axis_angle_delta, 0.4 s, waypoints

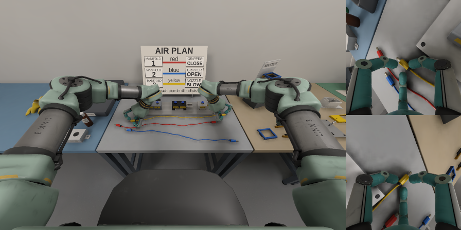R 596 -305 9, 5 -58 -81, -84 -47 29, 26, tips 0 -20 132, 18 11 133, -18 11 133. L 545 234 9, -3 59 -81, 89 -36 -29, 26, tips 0 21 132, 19 -11 132, -18 -12 133. Base. Head 0 46. Camera 107 0 517, 69 0 -72, 0 -100 0

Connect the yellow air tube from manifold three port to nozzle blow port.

right position: 0.0 0.0 -0.2; rotation: -0.19 0.56 0.81 0.3; gripper: 1.8; thumb: 0.0 0.4 0.1; index: -0.4 -0.3 0.0; middle: 0.4 -0.3 0.0
left position: 0.1 -0.1 -0.2; rotation: 0.84 0.34 0.43 0.4; gripper: 1.8; thumb: 0.0 -0.5 0.0; index: -0.4 0.2 0.0; middle: 0.3 0.4 0.0
base: 0.0 0.0 0.0
